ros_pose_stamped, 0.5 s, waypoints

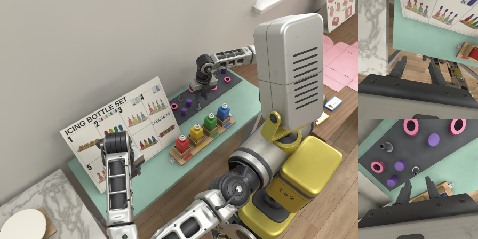R 454 -138 84, 1 -1 -100, -39 -92 0, 37. L 320 370 193, 1 0 -100, -5 -100 -1, 57. Base. Camera -37 497 947, 43 -43 -79, -70 -71 0
right_pose: {position: {x: 0.4540, y: -0.1380, z: 0.0839}, orientation: {x: 0.980, y: -0.201, z: 0.004, w: 0.003}}
right_gripper: {position: 0.0372}
left_pose: {position: {x: 0.3205, y: 0.3701, z: 0.1932}, orientation: {x: -1.000, y: 0.024, z: -0.005, w: 0.002}}
left_gripper: {position: 0.0573}
base: {forward: 0.0000, left: 0.0000, turn_left: 0.000}

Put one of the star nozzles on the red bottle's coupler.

right_pose: {position: {x: 0.4667, y: -0.1369, z: 0.0636}, orientation: {x: 0.980, y: -0.201, z: 0.004, w: 0.001}}
left_pose: {position: {x: 0.3205, y: 0.3694, z: 0.1932}, orientation: {x: -1.000, y: 0.028, z: -0.001, w: 0.002}}
